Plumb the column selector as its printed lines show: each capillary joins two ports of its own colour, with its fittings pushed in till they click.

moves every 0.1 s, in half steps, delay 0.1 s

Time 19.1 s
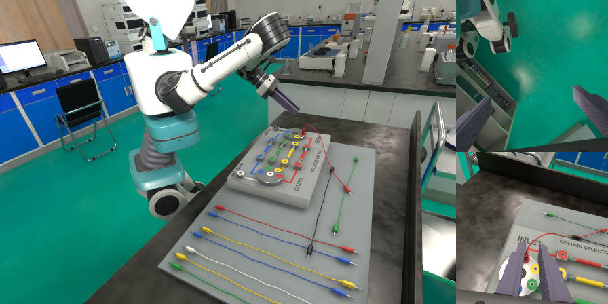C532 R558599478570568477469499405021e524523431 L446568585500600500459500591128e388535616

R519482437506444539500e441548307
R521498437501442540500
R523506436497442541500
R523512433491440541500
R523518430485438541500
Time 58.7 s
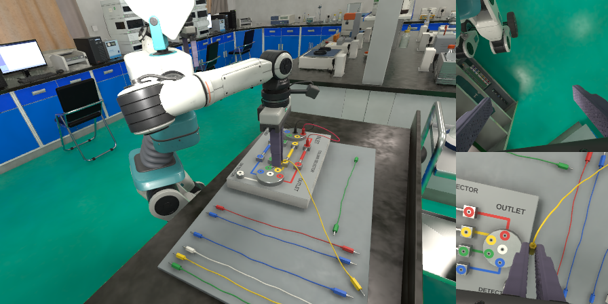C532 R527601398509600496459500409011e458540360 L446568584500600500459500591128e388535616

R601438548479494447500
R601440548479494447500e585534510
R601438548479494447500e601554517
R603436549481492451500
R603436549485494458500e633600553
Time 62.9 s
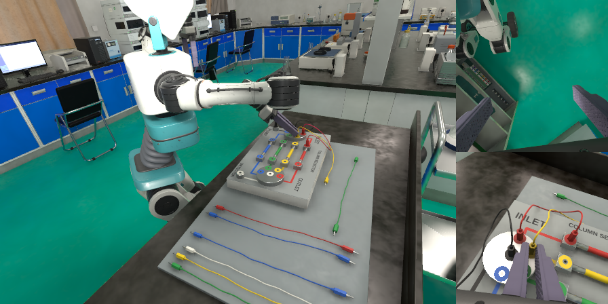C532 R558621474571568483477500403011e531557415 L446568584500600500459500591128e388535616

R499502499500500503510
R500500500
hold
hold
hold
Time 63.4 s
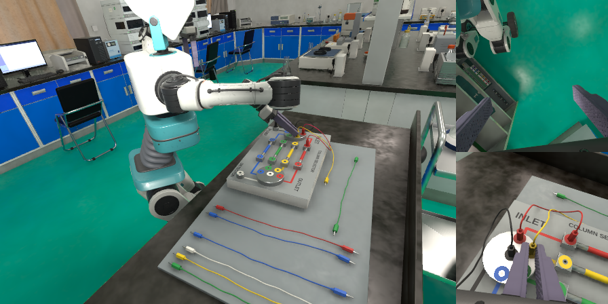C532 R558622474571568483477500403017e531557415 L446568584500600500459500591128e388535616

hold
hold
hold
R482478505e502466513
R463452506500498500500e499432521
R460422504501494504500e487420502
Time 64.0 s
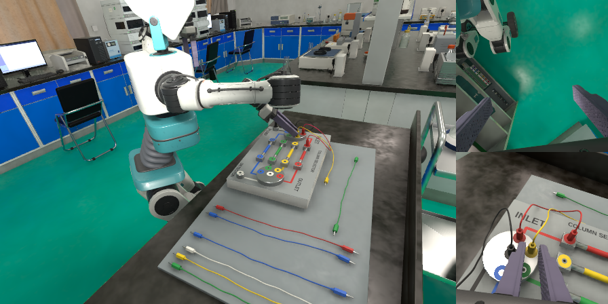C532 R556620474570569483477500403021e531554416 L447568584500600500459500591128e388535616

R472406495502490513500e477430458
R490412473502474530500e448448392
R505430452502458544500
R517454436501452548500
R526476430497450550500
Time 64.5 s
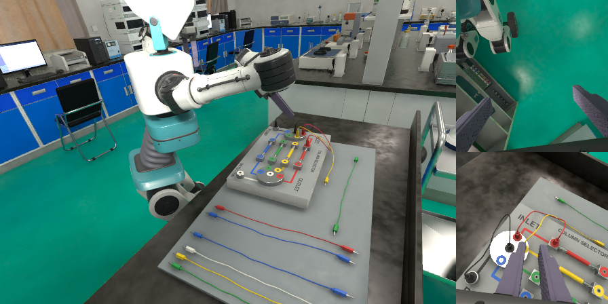C532 R551598470557582497496499400021e520540397 L446568585500600500459500591128e388535616

R528490427491448553500
R528496425487446551500e486504483
R528504422481446548500e510492513
R528508422475446546500e529486536
R527518423468446544500
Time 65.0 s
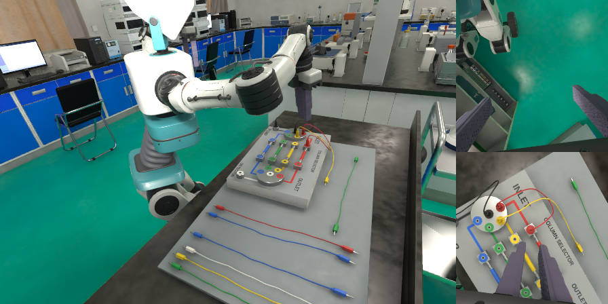C532 R558595449511599506544501410021e512544383 L446568584500600500459500591128e388535616

R528526425463446542500
R527538429458446538500e545484577
R526546430457446533500e540486577
R526554433458450526500
R524564437461456521500
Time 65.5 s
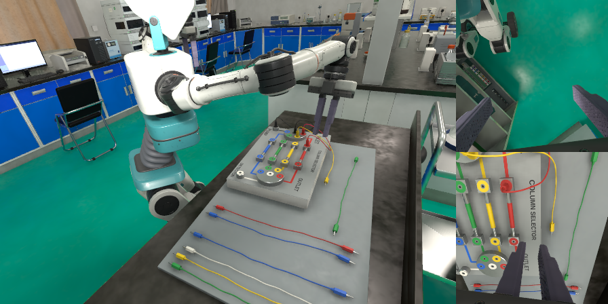C532 R566603429478593470581501442021e523540401 L447568584500600500459500591128e388535616

R519564446472470512500
R515554459486486503500
R509532476
R504510493499498499500
hold
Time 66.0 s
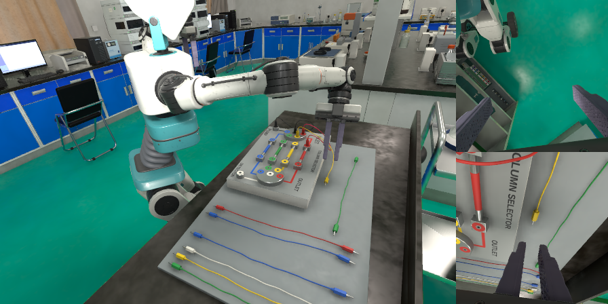C532 R570617417478582447592500462021e527546407 L447568584500600500459500591128e388535616

hold
R500534500500508500500
R500566500500516500500
R501570501500514500500
R500556503501510499500
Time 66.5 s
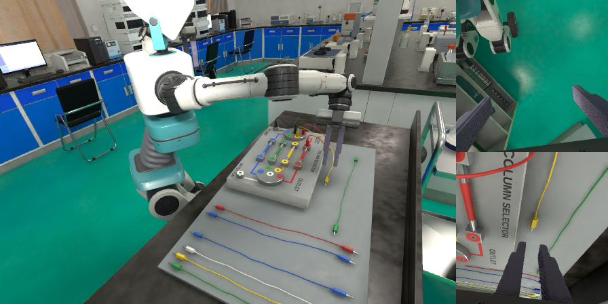C532 R570624417475582448590500457021e528550409 L446568584500600500459500591128e388535616

R499542501
R500532503
R501522501500500500500
R500516500
R500514500
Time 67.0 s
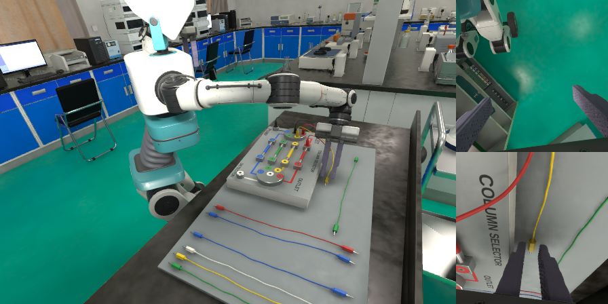C532 R570635417473582450588500452021e530555412 L446568584500600500459500591128e388535616

R500512500
R500508500
hold
hold
R500504500500500500479
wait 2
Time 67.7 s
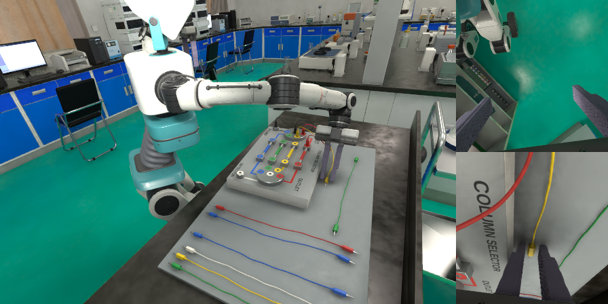C532 R570637417473582449588500452021e530556412 L446568584500600500459500591128e388535616

hold
hold
hold
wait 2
R501474499
R500442500503502500500
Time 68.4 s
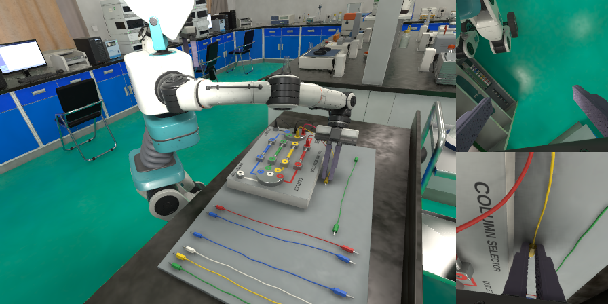C532 R570637417473582449588500452011e530556413 L446568585500600500459500591128e388535616

R496410507511510494500
R492396514520522488500
R488404521529538478500
R485420527536548471500e453468419
R484432534538554464500e442482411
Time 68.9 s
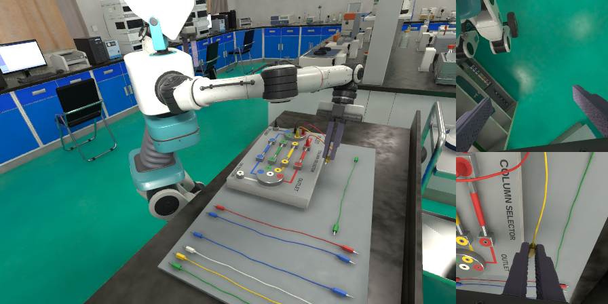C532 R569615420475591466579499439011e524546401 L446568585500600500459500591128e388535616

R482440541536556460500e432496409
R477448550530554454500
R473458557526554453500
R473470563520556450500
R472478567516556449500
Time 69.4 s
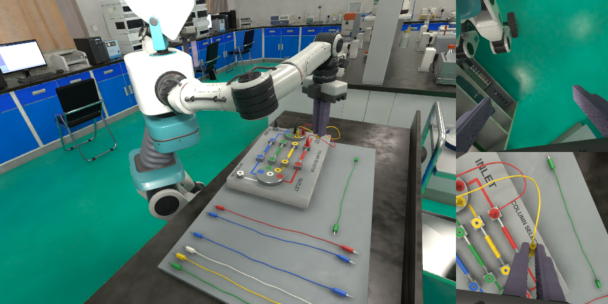C532 R563599432508600502538499408011e507546378 L446568584500600500459500591128e388535616

R470488568510552449500
R470496568505552449500
R472504567499552452500
R473508563495550453500
R477522556491548455500
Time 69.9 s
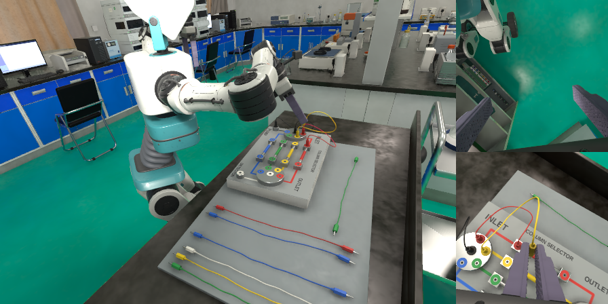C532 R555596450554584493489499401011e509544381 L446568584500600500459500591128e388535616

R483538550486546456500
R489554537489536465500e568504674
R497564517494522477500e535508617
R503564500498512490500e514508563
R506554497e508514527
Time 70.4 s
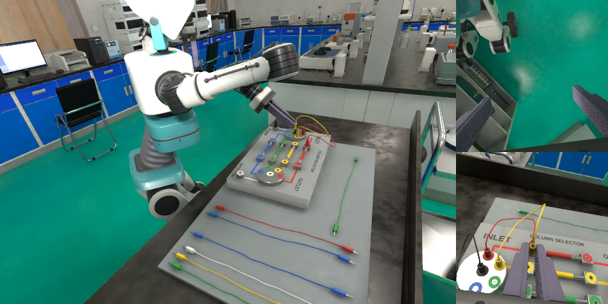C532 R552607461572558463454500411011e529539422 L447568585500600500459500591128e388535616

R504534499
R501514499
hold
R500500500
hold
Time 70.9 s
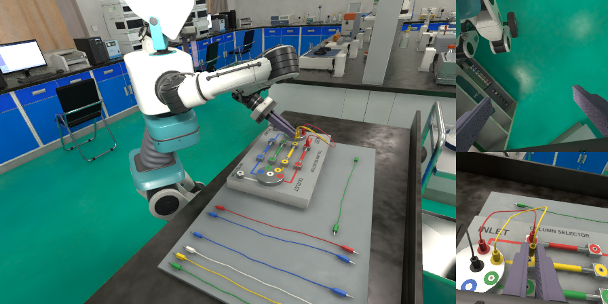C532 R552616461572558461453500412011e531542426 L446568584500600500459500591128e388535616

R500504500
R501512499
R501516499
R500512500
R500508500
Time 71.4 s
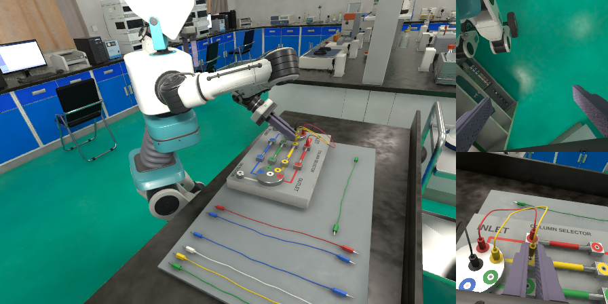C532 R553618461572558461452500412011e531543426 L446568584500600500459500591128e388535616

R500508500
R500510500
R500514500
R500520500500498503500
R500522500500498506500
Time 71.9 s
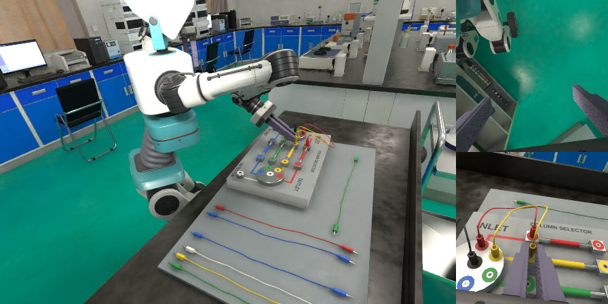C532 R553620461572557461452500412011e531544427 L446568584500600500459500591128e388535616

R499524499502500507500
R499530499503500508500
R499530499
hold
R499522499502500510500
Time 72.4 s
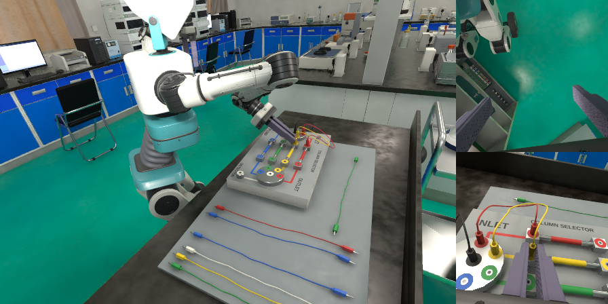C532 R553621461572557461452500412011e532546427 L446568585500600500459500591128e388535617

hold
hold
R499512499501498504500
R500502500501498501510
R500500500501500501500
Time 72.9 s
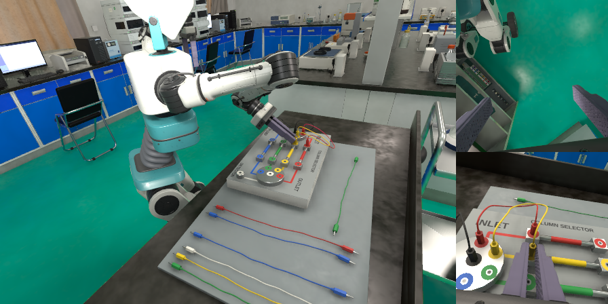C532 R553621461572557461453500412011e532546428 L446568584500600500459500591128e388535617

hold
hold
hold
hold
hold
hold
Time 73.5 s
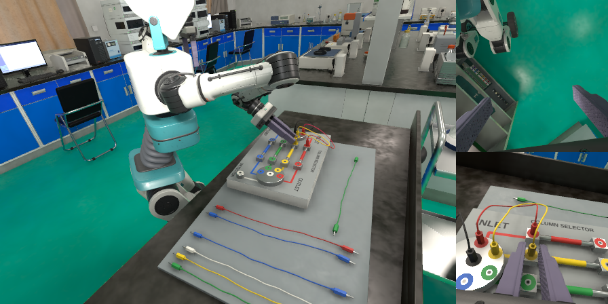C532 R553621461572558461453500412021e532545427 L446568584500600500459500591128e388535616

R483478509
R469454518e496470518
R468426519503504503500e483428520
R480408512504512510500e466394503
R508412500513528521500e457398467
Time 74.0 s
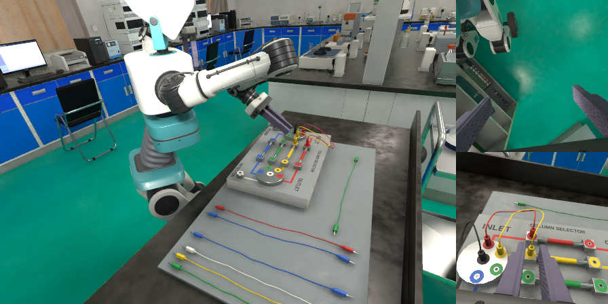C532 R547609464570560461451500413021e530538430 L447568585500600500459500591128e388535616

R535430489525544532500e465442433
R556454482533550538500e480488425
R566476478537552536500
R570490476540552530500
R570496476542552526500
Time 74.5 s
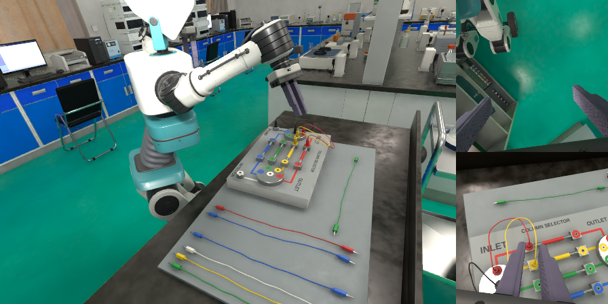C532 R559595460529587460419500441021e523526416 L446568584500600500459500591128e388535616

R570500476546552522500
R572504475548552516500
R572510475548552510500
R570514476550552506500
R569522478552552500500
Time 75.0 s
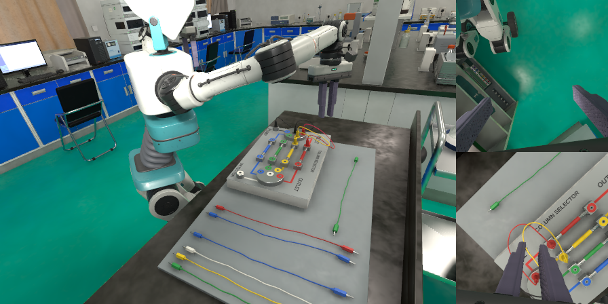C532 R578596454500600496401499487021e523535406 L446568584500600500459500591128e388535616

R566528478551552496500
R563536478551552491500
R562542479549552486500
R560550480544548484500
R559558482538542484500
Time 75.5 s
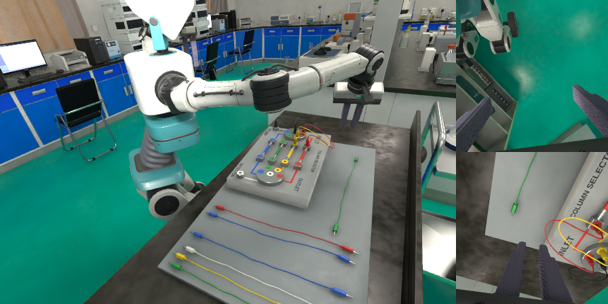C532 R598607447518589543408500540021e517550388 L446568584500600500459500591128e388535616

R552556483524526487500
R542546485510512493500
R523526494
R506510500
hold
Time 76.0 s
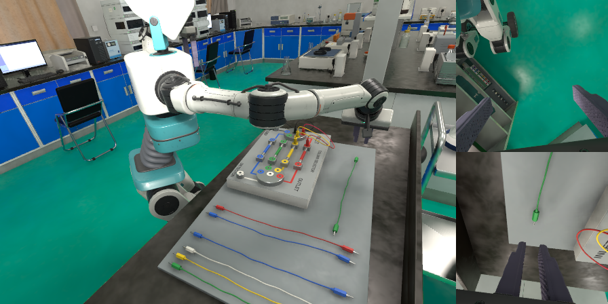C532 R607617444529582549414500551021e516555386 L447568584500600500459500591128e388535616

hold
R500534500
R499564499500502500500
R499574499
R499566499500502500500
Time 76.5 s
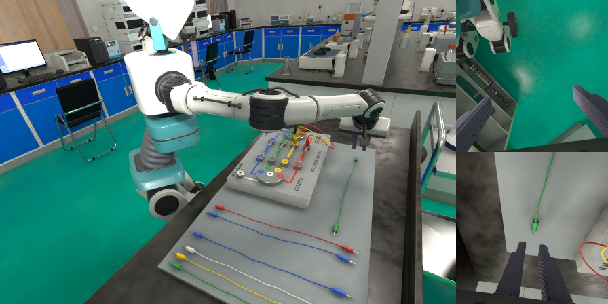C532 R607626444530582549414500552021e516558387 L447568584500600500459500591128e388535616

R497552500
R499540499
R500526500
R500516500
hold
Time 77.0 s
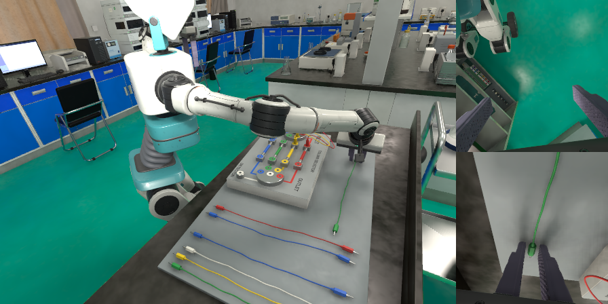C532 R606637444530582549415500552021e517562388 L447568584500600500459500591128e388535616

R500504500
R500504500500500500479
hold
hold
hold
hold
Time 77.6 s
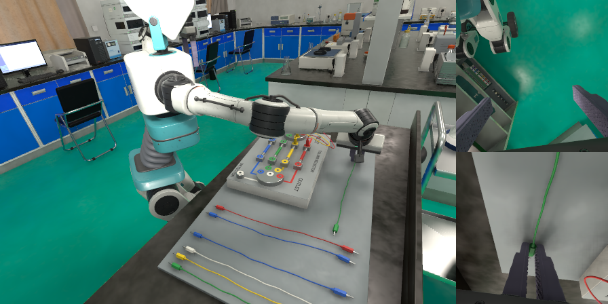C532 R606637444530582549415500552011e517563388 L446568584500600500459500591128e388535616

hold
R502474510
R503442520
R502408530
R499392538
R498382545e507450513
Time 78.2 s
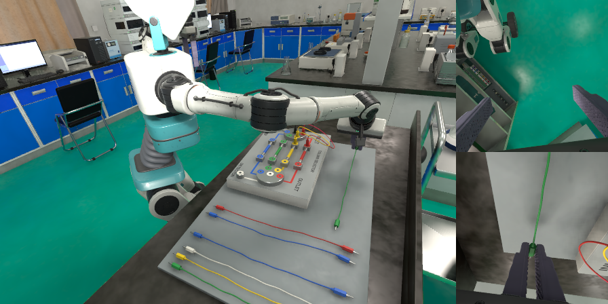C532 R607623449530582549415500553011e517559388 L446568584500600500459500591128e388535616

R498378548e507448518
R494376550e507452521
R484384551499498501500e512460525
R456404552489488506500e509454528
R430434549478474512500
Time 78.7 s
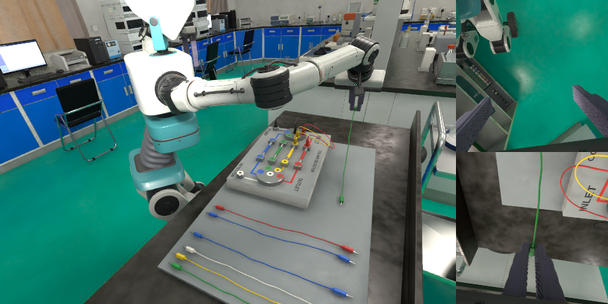C532 R604590462529583548414500551011e519546392 L446568584500600500459500591128e388535616

R424468541465460516500
R428498528455448518500
R432514521447444515500
R434518517445444508500
R434518514445444502500
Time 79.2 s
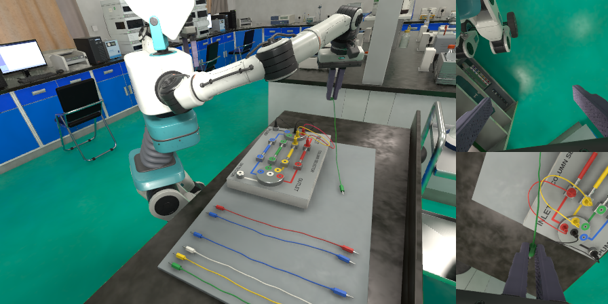C532 R582586471501599513400501505011e526533414 L447568584500600500459500591128e388535616

R434518514445444497500
R435520515447446491500
R435520515449446487500
R435520515450444480500
R437520517453444474500
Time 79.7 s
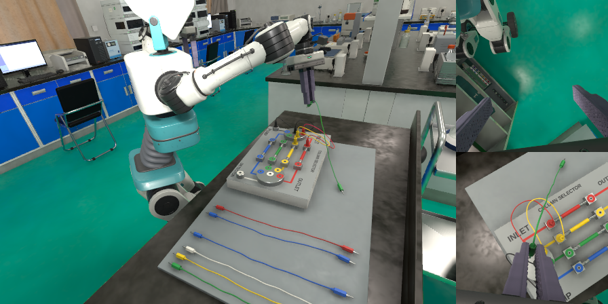C532 R564592475519592467412501453011e525526427 L446568584500600500459500591128e388535616

R438524515457446470500
R439532514461448468500e490476554
R451546511464448465500
R462558508470452465500
R482570502481466476500
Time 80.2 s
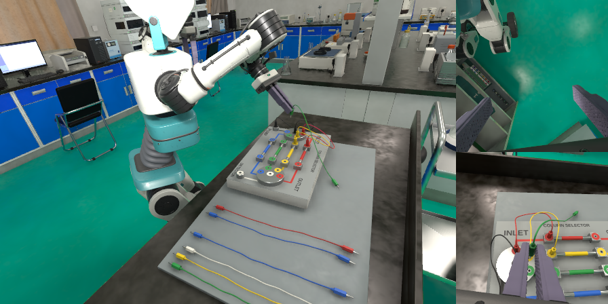C532 R551600478561566457442501419011e523522439 L446568584500600500459500591128e388535616

R499570499491482489500
R506560497497494497500
R506544497
R503522500
R500508500
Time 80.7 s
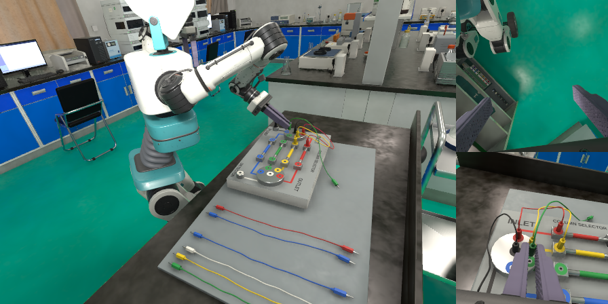C532 R551616478572558461453500412011e526530450 L446568584500600500459500591128e388535616

hold
hold
hold
hold
R501506499
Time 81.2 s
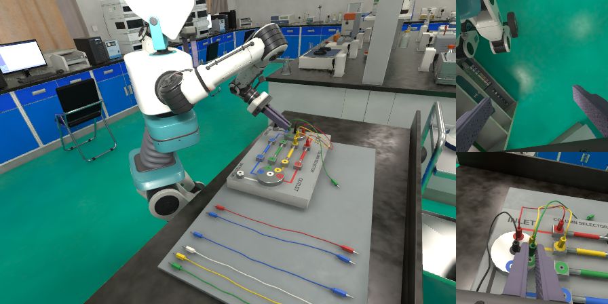C532 R551616478572558461453500412011e526531450 L446568584500600500459500591128e388535616

R503514497
R501514499
R500510500
R500508500
R499510499
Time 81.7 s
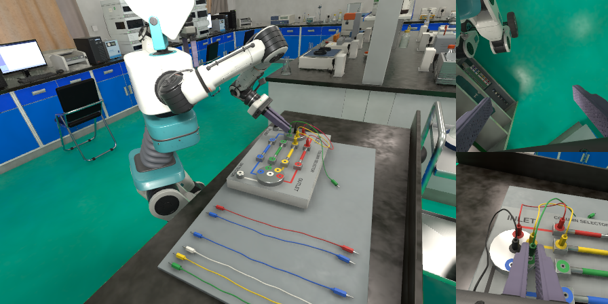C532 R551618478572558461452500412011e527532450 L446568584500600500459500591128e388535616

hold
hold
hold
R501508499
R501514499
R501516499
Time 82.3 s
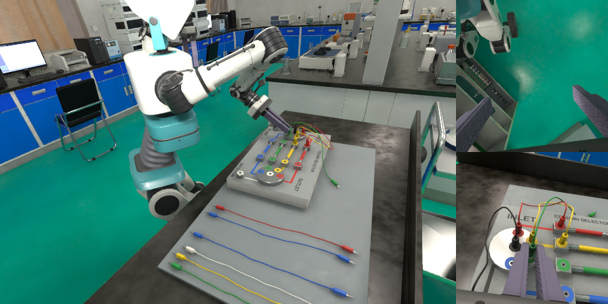C532 R551620478572558461453500412011e527533451 L446568584500600500459500591128e388535616

R500520497501500504500
R500522497502500507500
R499522499502500507500
Re500502500
hold
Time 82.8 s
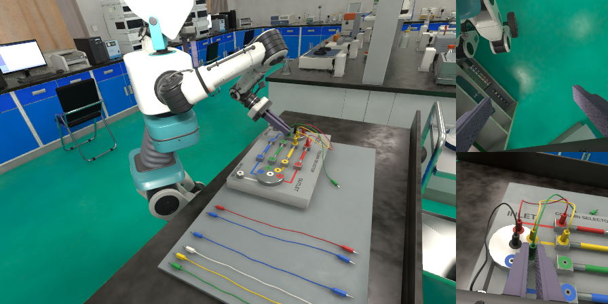C532 R551621478572558461453500412011e527535451 L446568584500600500459500591128e388535616

hold
hold
R500510497501500504500
R501502499501500501510
R501500499
hold
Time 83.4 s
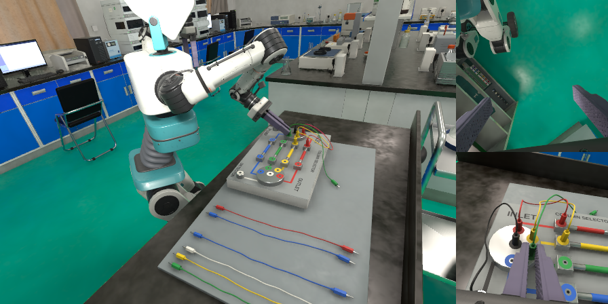C532 R551621478572557461453500412011e527534452 L446568585500600500459500591128e388535616

hold
R501500499500500500500
hold
hold
hold
R482478510
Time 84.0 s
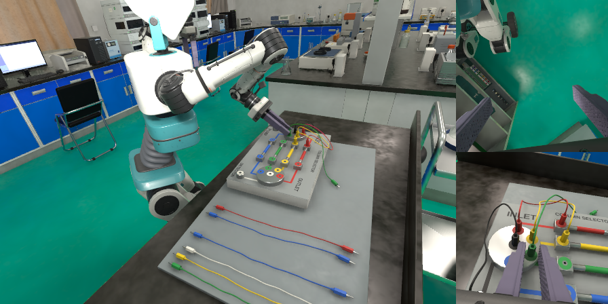C532 R551621478572558461453500412021e527534452 L446568584500600500459500591128e388535616

R466452518
R465424516503494508500
R476408505509488520500e479426421
R491420486515478537500e475430356
R504440473518466548500e474468308
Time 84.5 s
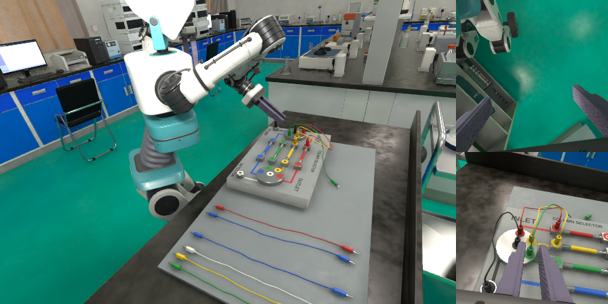C532 R544606481569564467457500410021e524523445 L446568585500600500459500591128e388535616

R513460463517456552500
R522472454512450554500
R526484450505448555500
R526490447500446555500
R526496447495446554500
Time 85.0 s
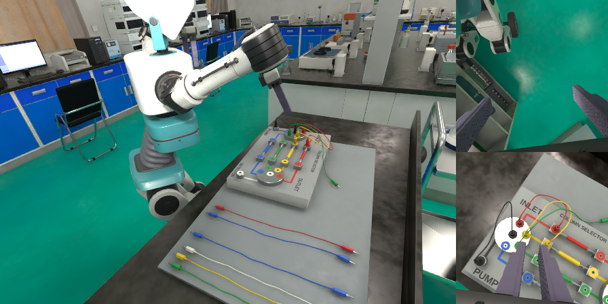C532 R548595470536593498496500400021e515528397 L446568584500600500459500591128e388535616

R526498447490446554500
R523502447483446553500e526496542
R526502447478446551500e535488567
R527500446474444547500
R527502446470444543500
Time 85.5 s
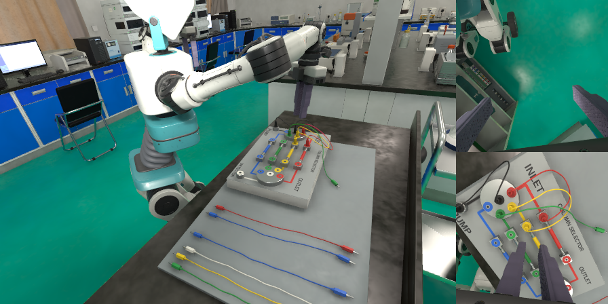C532 R555595456486599493545500411021e519532400 L446568584500600500459500591128e388535616

R530508440471438530500
R533514432479430516500
R534520427486426506500
R534526427494424500500
R536534431499422499500e478504440
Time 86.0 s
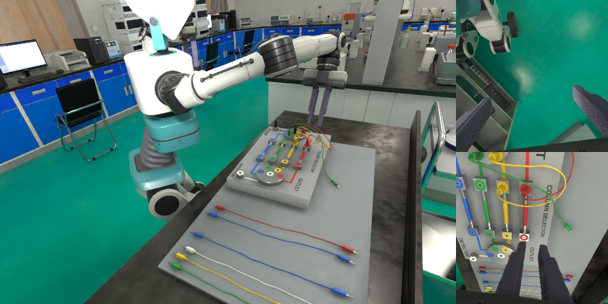C532 R563598439478588459588501453021e525534413 L446568584500600500459500591128e388535616

R533542434500424500500
R531552436500430500500
R531562436500440500500
R527560443500460500500
R522550454500482500500
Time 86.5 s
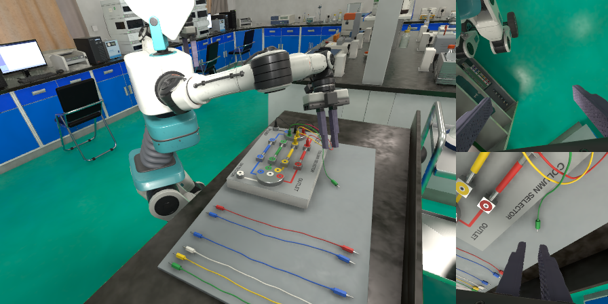C532 R572610420508588454598500518021e519539395 L446568584500600500459500591128e388535616

R515530473500494500500
hold
hold
hold
R500500500
